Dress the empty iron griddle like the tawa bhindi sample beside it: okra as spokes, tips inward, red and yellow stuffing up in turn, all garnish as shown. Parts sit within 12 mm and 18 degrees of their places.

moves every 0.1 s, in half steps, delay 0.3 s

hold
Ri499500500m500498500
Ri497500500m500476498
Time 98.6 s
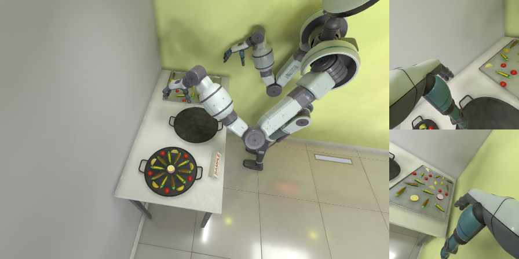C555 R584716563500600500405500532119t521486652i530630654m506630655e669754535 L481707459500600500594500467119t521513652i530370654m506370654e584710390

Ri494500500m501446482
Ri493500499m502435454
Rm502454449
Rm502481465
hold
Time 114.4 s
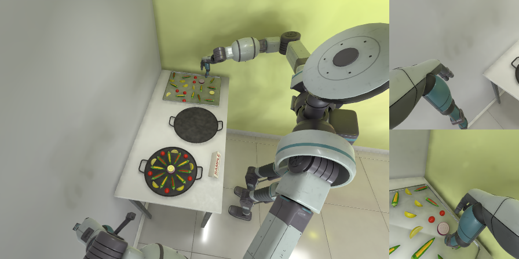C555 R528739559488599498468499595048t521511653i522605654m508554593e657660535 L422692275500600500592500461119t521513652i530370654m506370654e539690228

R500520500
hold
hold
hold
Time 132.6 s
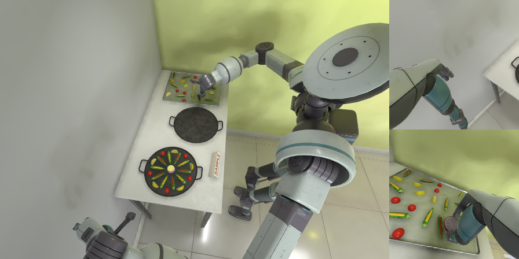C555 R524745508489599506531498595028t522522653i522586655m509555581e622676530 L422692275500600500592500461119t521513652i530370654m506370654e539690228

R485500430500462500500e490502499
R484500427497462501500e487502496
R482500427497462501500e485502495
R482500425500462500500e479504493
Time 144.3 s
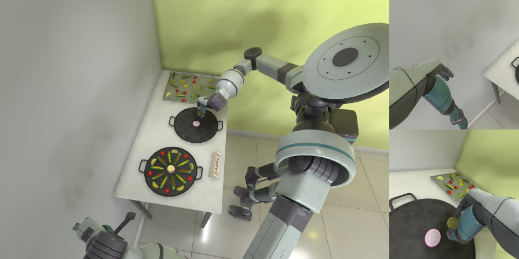C555 R516745459488599498473498596020t522528653i523581655m509555585e604681524 L422692275500600500592500461119t521513652i530370654m506370654e539690228

R494510487499498502500
hold
R502502501t500504500
hold
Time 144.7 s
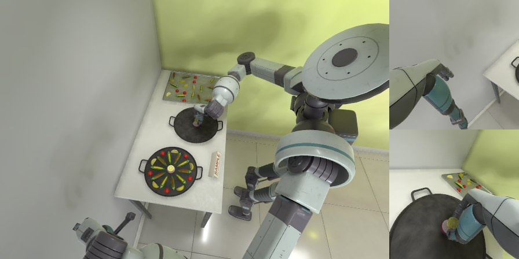C555 R512749449488599497468499595020t522528653i523581655m509555585e593686517 L422692275500600500592500461119t521513652i530370654m506370654e539690228

hold
R497508503
R494514506
R496520507
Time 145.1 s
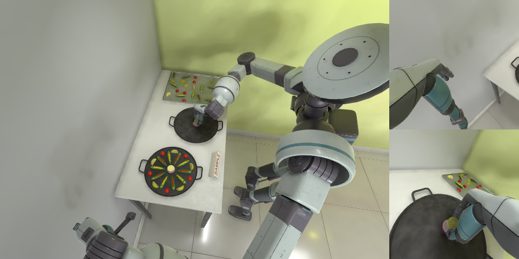C555 R512749449488599497468499595020t522528654i523581655m509555585e594686517 L422692275500600500592500461119t521513652i530370654m506370654e539690228

R497522503
R500522500
R500518500
R500512500
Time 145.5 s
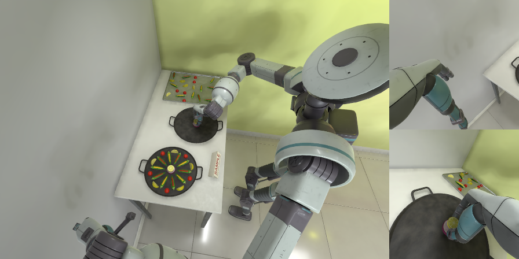C555 R511752450488599497468499595020t522528654i523581655m509555585e594687517 L422692275500600500592500461119t521513652i530370654m506370654e539690228

R500508500
R500504500
hold
hold
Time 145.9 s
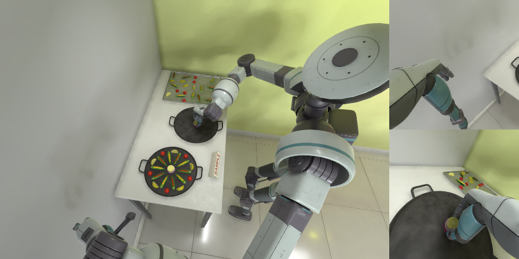C555 R511756450488599497468499595020t522528654i523581655m509555585e595689517 L422692275500600500592500461119t521513652i530370654m506370654e539690228

Rt499502500i500498500
Rt499500500i500500501
Rt500499500i500501500
hold
Rt501499500i500501499
Rt501499500i500501500
Rt500495500i499505500
Rt500496500i499507500m500500503
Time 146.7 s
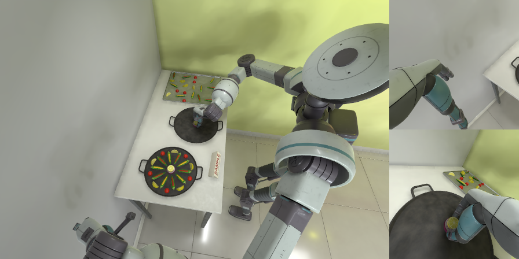C555 R511756450488599497468499595022t521526654i523582655m509555585e595689517 L422692275500600500592500461119t521513652i530370654m506370654e539690228

Rt500498500
Rt500502500
Rt500503500m500500503
hold
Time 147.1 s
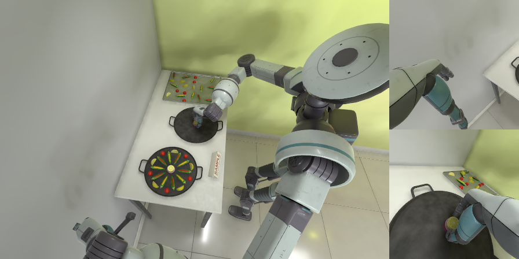C555 R511756450488599497468499595029t522522654i522588655m509555586e595689517 L422692275500600500592500461119t521513652i530370654m506370654e539690228

R500492500m500500503e496490501
R500476500m500500503
R495458515500496500500
R491450539501492498500
R486456569500486500500e545450538
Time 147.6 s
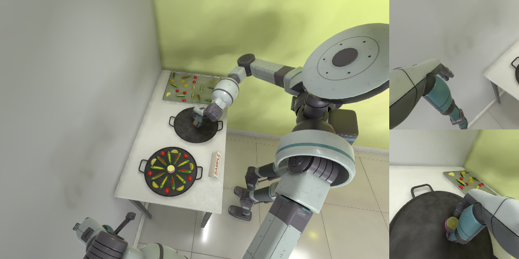C555 R511755450488599497468499595027t522525654i522590655m509555591e594689517 L422692275500600500592500461119t521513652i530370654m506370654e539690228

R480474592500480500500e567446545
R479490609500472500500e584450544
R477496615499468502500e592454540
R478500613499464502500e591458536
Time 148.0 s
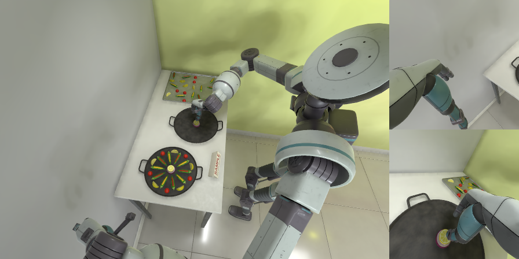C555 R509746459488599497461498592027t522525654i522590655m509555592e599682522 L422692275500600500592500461119t521513652i530370654m506370654e539690228

R477500610499462502500e586462528
R477500610499462502500e577466521
R476500612499462502500e566470517
R477502615499462502500e554474514
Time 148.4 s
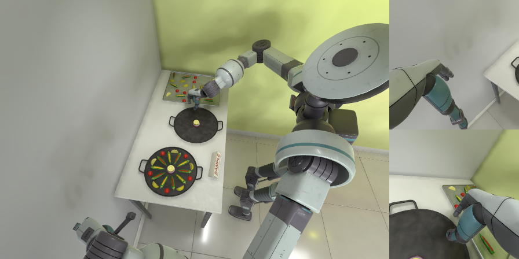C555 R503746482490599494440499580027t522525654i522590655m509555592e616672530 L422692275500600500592500461119t521513652i530370654m506370654e539690228

R477500615499464502500e543478510
R476496612499468502500e528478505
R476502606499472502500e514484502
R479508592499478502500e504492501
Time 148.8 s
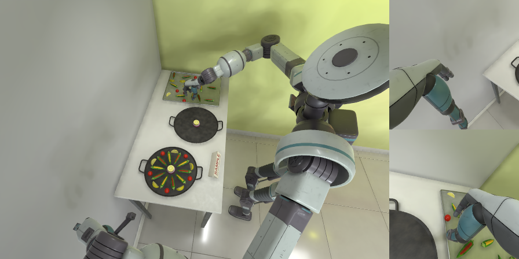C555 R498746505492599492421499561027t522525654i522590655m509555592e628666534 L422692275500600500592500461119t521513652i530370654m506370654e539691228

R486520569499486502500e496498501
R490518543501492503500e496504499
R496510520
hold
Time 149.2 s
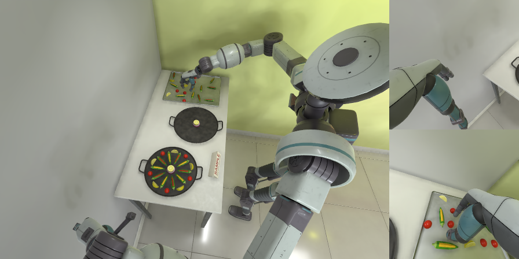C555 R494746525494599490411499546027t522525654i522590655m509555592e631662535 L422692275500600500592500461119t521513652i530370654m506370654e539690228

hold
hold
R492506498t500505500i501495500
R487514496t500504499i501496499
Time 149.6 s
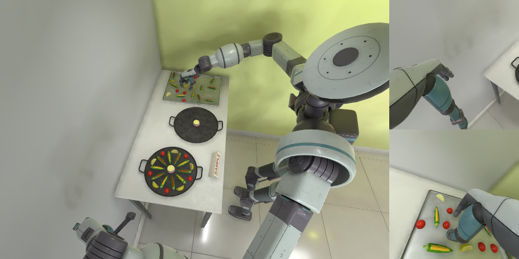C555 R493749528493599490410498543027t522525654i522590655m509555592e631663534 L422692275500600500592500461119t521513652i530370654m506370654e539690228

R483524494t500508499i501493499m500499497
R487528494t500503500i500498500m499500501
R493532496t500502500i500498500m499500500
R498530499t499499500i499501500m500500502
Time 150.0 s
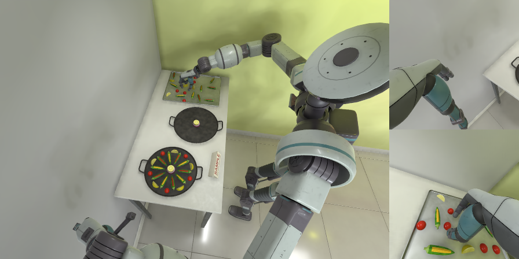C555 R491750528493599490410498544021t522529653i523586654m509555592e629663534 L422692275500600500592500461119t521513652i530370654m506370654e539690228

R500524500
R500520500
R500516500
R500510500
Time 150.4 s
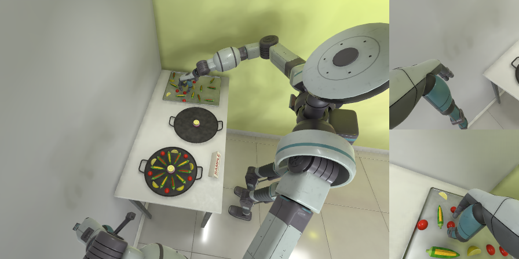C555 R490756527493599490410498544017t521532653i523584654m509554592e627666533 L422692275500600500592500461119t521513652i530370654m506370654e539690228

R500504500
hold
Rt501500500
hold
Rt501501500
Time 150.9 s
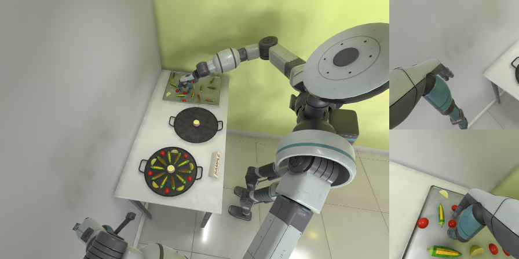C555 R490759527493599490410498544018t521531653i523585654m509554593e626668533 L422692275500600500592500461119t521513652i530370654m506370654e539690228

Rt500504500i500496500
hold
Rt500504500
Rt500504500i500496500
Rt500504500
Rt500505500i500496500
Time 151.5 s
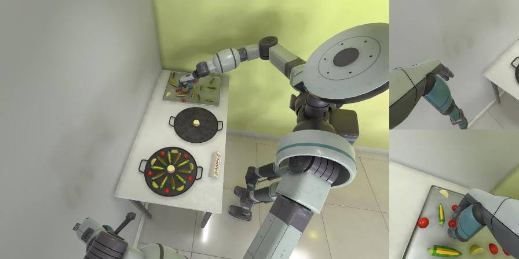C555 R490759527493599490410498544014t521533653i523582655m509554593e626668533 L422692275500600500592500461119t521513652i530370654m506370654e539690228

Rt500505500i500496500
R499504502t501505500i501496500
Rt501503499i500499499
Rt501505499i501497499m500500497
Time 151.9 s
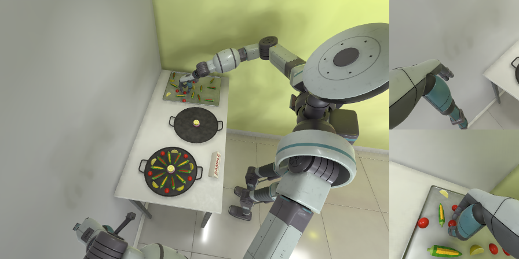C555 R490759527493599490410498544010t521536653i523578655m509554593e626668533 L422692275500600500592500461119t521513652i530370654m506370654e539690228

Rm500499496
R499500502t500506498i500496499m500499496
R499488502i500496499m500500496
R501470498t500505499m500500496e505482504
R501446485m500500496e508474507
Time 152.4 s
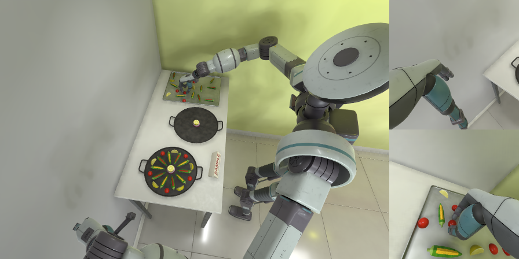C555 R490759527493599490410498544008t521537654i524577655m509554590e626668533 L422692275500600500592500461119t521513652i530370654m506370654e539690228

R499436464m500501497e509474505
R499448430498496499500e501486503
R497464406498494499500e494494500
R500490391499492497500e484506497
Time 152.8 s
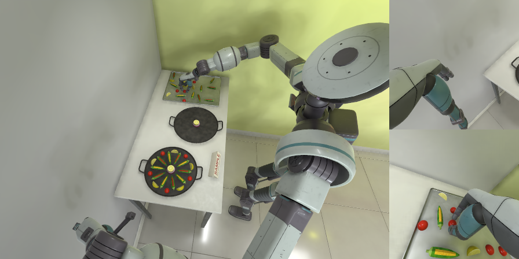C555 R490753526493599490410498544007t521538653i524577655m509554585e627665534 L422692275500600500592500461119t521513652i530370654m506370654e539690228

R497498387500492500500e477510494
R497498386500490500500e472508495
R500504384500490500500e466512493
R499500388500490500500e463514490
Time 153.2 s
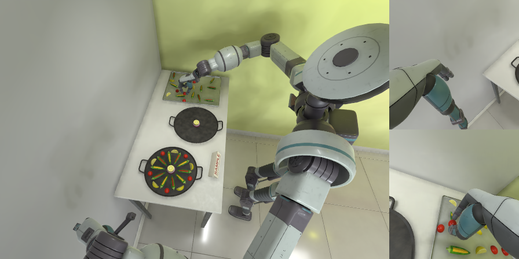C555 R490745509494599489409498541007t521538653i524577655m509555584e626664534 L422692275500600500592500461119t521513652i530370654m506370654e539690228

R497498387500490500500e459514489
R499502388499490497500e454516487
R500504384499488497500e450518486
R497498386498488499500e449516483
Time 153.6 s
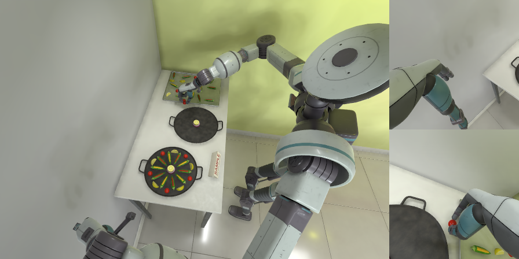C555 R490745485494599489406498535007t521538653i524577655m509555584e620666532 L422692275500600500592500461119t521513652i530370654m506370654e539690228

R499500386498490499500e444518480
R499502386500492500500e441522474
R497500387500492500500e438522471
R497502392500492500500e437522469
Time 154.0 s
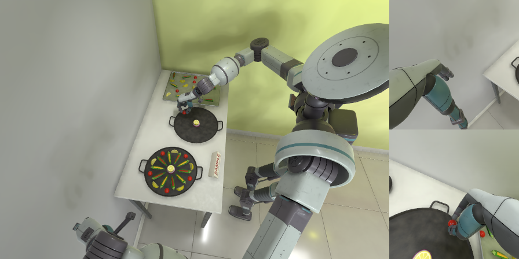C555 R490745461495599489404498527007t521538653i524577655m509555584e610669529 L422692275500600500592500461119t521513652i530370654m506370654e539690228

R499510401498492499500e439524468
R498518422e452526472
R498522447e468524477
R502520473
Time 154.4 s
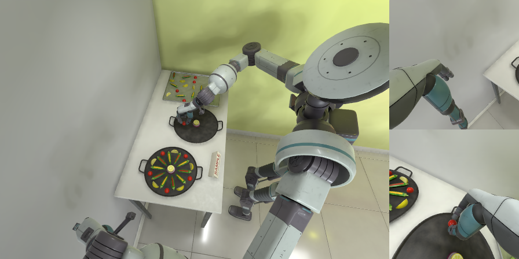C555 R490745438496599488402498521007t521538653i524577655m509555584e597674523 L422692275500600500592500461119t521513652i530370654m506370654e539690228

hold
hold
hold
R497512501
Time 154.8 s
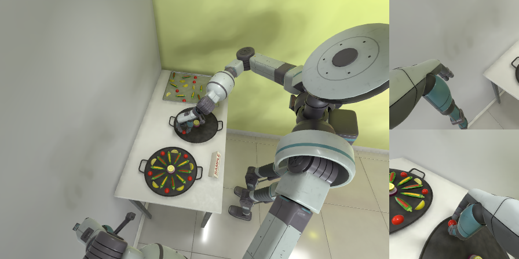C555 R490749426496599488402499520007t521538653i524577655m509555584e590678518 L422692275500600500592500461119t521513652i530370654m506370654e539690228

R497522503502498501500
R499532504
R499532502
R502530501
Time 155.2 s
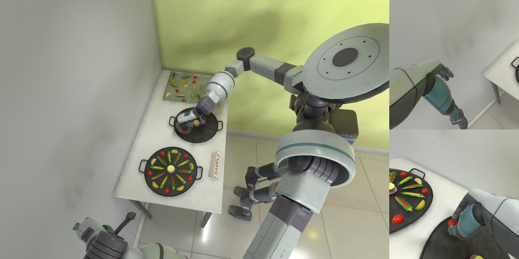C555 R490750426496599488402499519007t521538653i524577655m509555584e590679518 L422692275500600500592500461119t521513652i530370654m506370654e539690228

R500524500
R500518500e499504497
R500512500
R499504502500502500500
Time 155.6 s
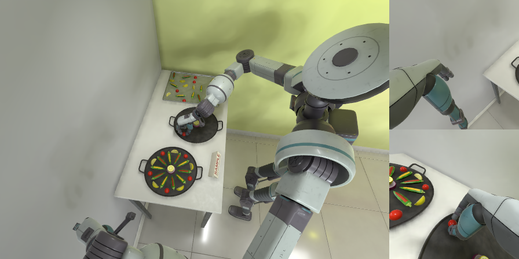C555 R490756427496599488402498519007t521538653i524577655m509555584e591682517 L422692275500600500592500461119t521513652i530370654m506370654e539690228

hold
hold
hold
R500500500
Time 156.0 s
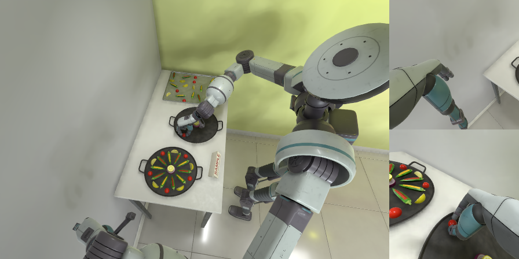C555 R490759427496599488402498519007t521539653i524577655m509555584e590683517 L422692275500600500592500461119t521513652i530370654m506370654e539690228

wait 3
Rt501502499i501497499
Rt500501500i500499500
Rt500499500i500501500
hold
Rt500499500i500501500
Rt500499500i500501500
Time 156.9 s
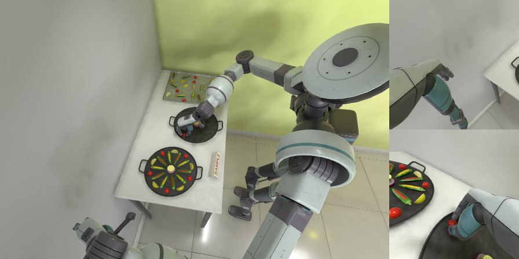C555 R490759427496599488402498519008t521538653i524577655m509555584e590683517 L422692275500600500592500461119t521513652i530370654m506370654e539690228

Rt500497500i499504500
Rt500496500
Ri499502500
Rt500497500
R500494500i500499500
R500480500
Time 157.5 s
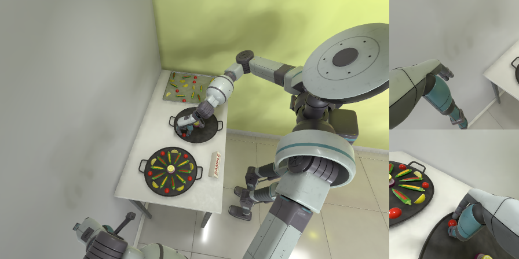C555 R490758427496599488402498519013t521535653i523581655m509555584e590683517 L422692275500600500592500461119t521513652i530370654m506370654e539690228

R499462508t501500500m500500502
R501444523t501501500i500501500m500499506
R503440549m500500506e529452528
R503456581t500501500m500500506e549450537
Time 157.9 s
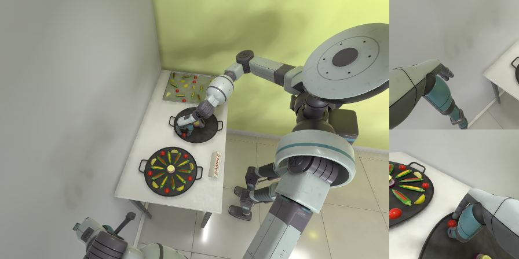C555 R490757427496599488402498519015t521532653i523581655m509555584e590682517 L422692275500600500592500461119t521513652i530370654m506370654e539690228

R503478606m500500503e565460538
R504496617m500500502e572470536
R503498619m500500501e570472531
R504500617e567474526
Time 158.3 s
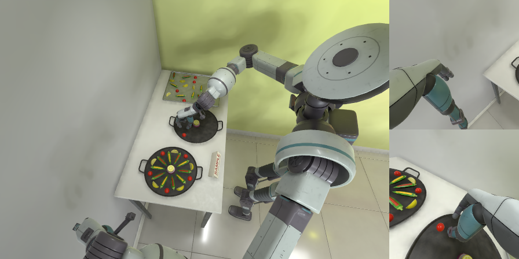C555 R490746436496599489402498519015t521533653i523582655m509554590e596674523 L422692275500600500592500461119t521513652i530370654m506370654e539690228

R505500615e562476522
R504498617e557476519
R504502617e552478515
R504498617e546480513
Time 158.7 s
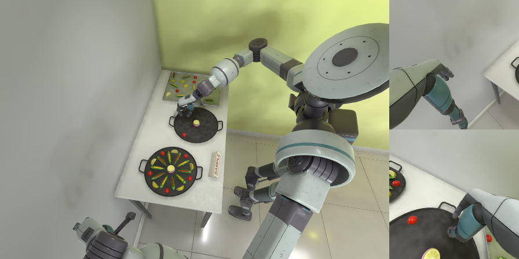C555 R491746460496599488402498519014t521534653i523582655m509554592e611668529 L422692275500600500592500460119t521513652i530370654m506370654e539690228

R505500613e541482511
R505504609e533486509
R501502599e526488504
R502514577e516496501
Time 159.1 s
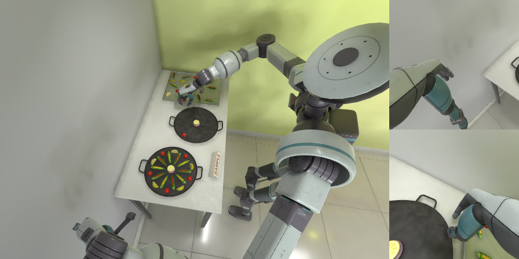C555 R491745485496599488402498519014t521534653i523582655m509554592e621663533 L422692275500600500592500461119t521513652i530370654m506370654e539690228

R503522549e506502500
R501516521
hold
hold
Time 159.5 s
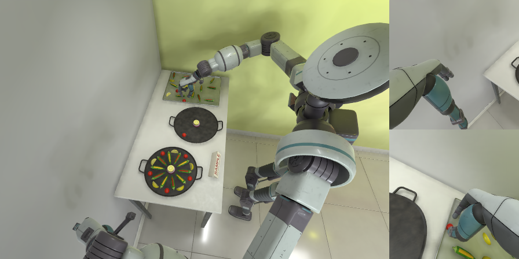C555 R491746505496599488402498519014t521534653i523582655m509554592e627661534 L422692275500600500592500461119t521513652i530370654m506370654e539690228

hold
R493506496t500498500i499502500
R485514493
R482522490t500498500i500502500
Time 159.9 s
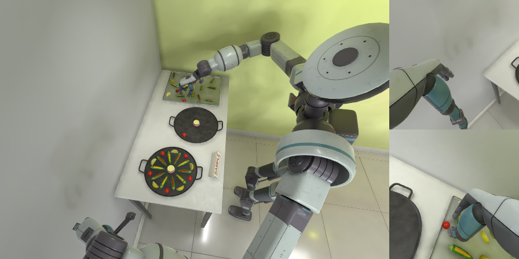C555 R491748508496599488402498519014t521534653i523582655m509554592e627662534 L422692275500600500592500461119t521513652i530370654m506370654e539690228

R485526493
R491530495
R499530497
R500526500
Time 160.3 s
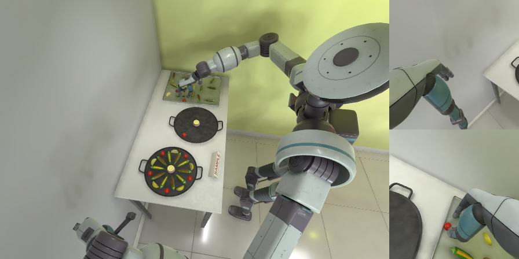C555 R489751506496599488402499519017t521532653i523584655m509554592e624663533 L422692275500600500592500461119t521513652i530370654m506370654e539690228

R499520502
R500516500
R501512498
hold
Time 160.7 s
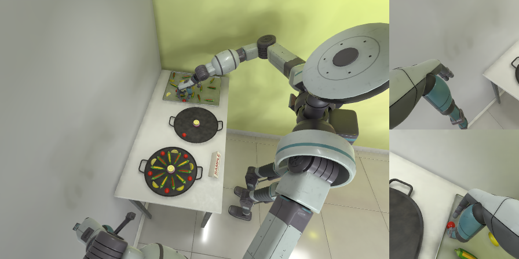C555 R488757506496599488402499519018t521531653i523585655m509554592e622666533 L422692275500600500592500461119t521513652i530370654m506370654e539690228

hold
Rt501502500i500498500
Rt500505500i500495500
hold
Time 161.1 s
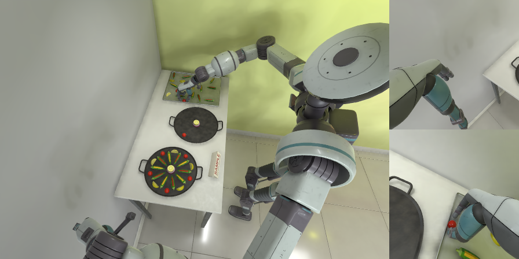C555 R488759506496599488402498519018t521531653i523585655m509554592e622667532 L422692275500600500592500461119t521513652i530370654m506370654e539690228

Rt500505500i500495500
Rt500504500i500495500
Rt501504500i501495500
Rt500502500i500499500
Rt501504499i501497499
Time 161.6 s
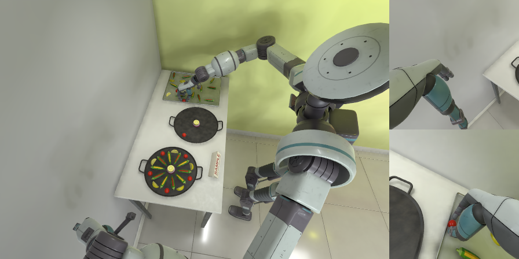C555 R488759506496599488402499519011t521535653i523580655m509554592e622667532 L422692275500600500592500461119t521513652i530370654m506370654e539690228

R500500500t501505498i501495498m500500496
R500486500t501506499i501494499
R501468498m500500496
R506446487500496500500m500500496e513472506
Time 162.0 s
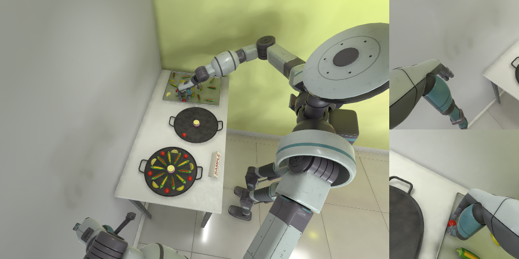C555 R488759506496599488402499519009t521537653i524577655m509554592e622667532 L422692275500600500592500461119t521513652i530370654m506370654e539690228

R514438469500492500500m500500496e515470507
R526448441500484500500m500500497e519476506
R536470415500478500500e519486506
R540486402500470500500
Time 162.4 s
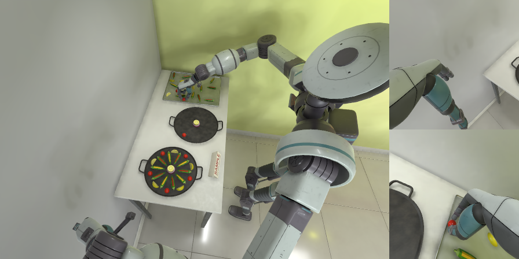C555 R489753505496599488402499519007t521538653i524576655m509554587e623664533 L422692275500600500592500461119t521513652i530370654m506370654e539690228

R541496400500464500500
R539498405498462499500
R539500407499462497500
R537502411499462497500
